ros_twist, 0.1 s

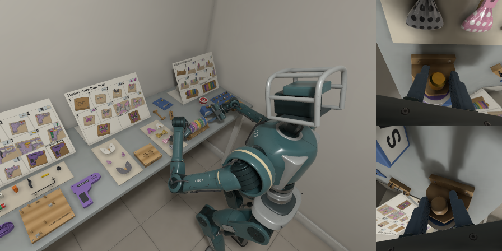R 513 -148 45, 46 60 -66, -82 -1 -57, 33. L 516 50 48, 23 -53 -82, 96 0 28, 33. Base. Camera -55 721 894, 47 -58 -67, -70 -70 11

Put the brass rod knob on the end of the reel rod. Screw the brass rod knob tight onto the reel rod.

right_twist: {linear: {x: 0.001, y: -0.002, z: 0.005}, angular: {x: 0.00, y: -0.06, z: 0.02}}
right_gripper: {position: 0.016}
left_twist: {linear: {x: -0.002, y: 0.002, z: 0.003}, angular: {x: 0.00, y: 0.04, z: 0.00}}
left_gripper: {position: 0.017}
cmd_vel: {linear: {x: 0.000, y: 0.000}, angular: {z: 0.00}}
